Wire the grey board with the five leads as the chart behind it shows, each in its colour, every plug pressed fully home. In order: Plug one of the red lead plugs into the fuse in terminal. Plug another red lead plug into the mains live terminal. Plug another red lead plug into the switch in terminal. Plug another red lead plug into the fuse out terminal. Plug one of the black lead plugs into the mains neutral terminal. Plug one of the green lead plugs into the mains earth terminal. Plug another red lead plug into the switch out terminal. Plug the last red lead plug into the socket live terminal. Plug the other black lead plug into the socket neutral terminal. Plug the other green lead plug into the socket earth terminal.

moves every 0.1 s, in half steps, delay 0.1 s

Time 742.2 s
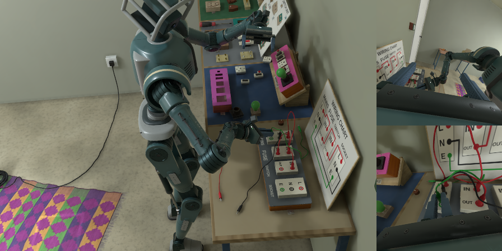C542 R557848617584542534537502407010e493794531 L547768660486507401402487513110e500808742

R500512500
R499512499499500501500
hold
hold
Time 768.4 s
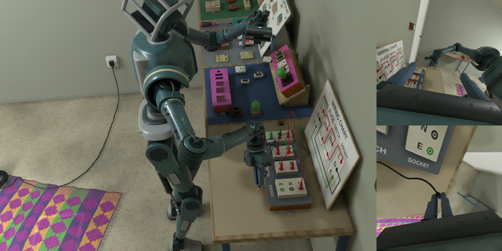C542 R537837537509589456553458426010e476766515 L547768660486507401402487513110e500808742

R567476515524526449500
R564486515528526450500
R562496514529524452500
R560510513532524452500
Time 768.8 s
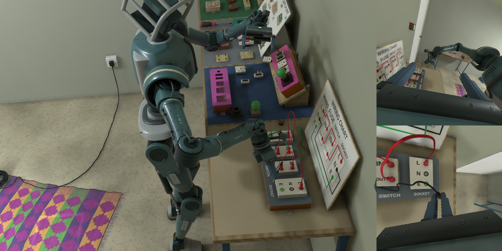C542 R552832541536588469520461410010e473766514 L547768660486507401402487513110e500808742

R556524511534524454500
R549546510536522454500e500508500
R539566508536520457500
R522566504526512472500
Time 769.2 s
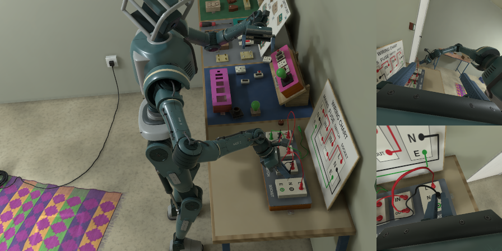C542 R565837544561578483492485402010e473767514 L547768660486507401402487513110e500808742

R507558502512506486500
R501532501
R499510501501500499500
hold
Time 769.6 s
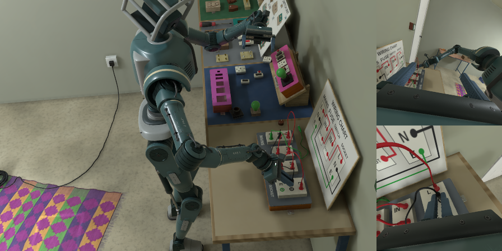C542 R568848545570571488484500401010e475771515 L547768660486507401402487513110e500808742

hold
R499508499501498501500
R499512499503496503500
R499512499
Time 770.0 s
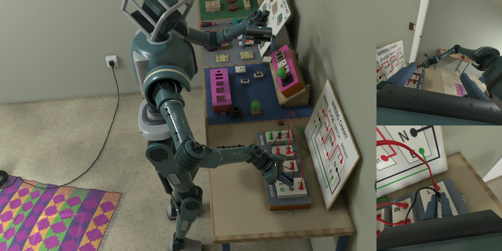C542 R568849545570571490485501401010e475771515 L547768660486507401402487513110e500808742

R499512501
R497512500501500501500
R499510499
R499508499
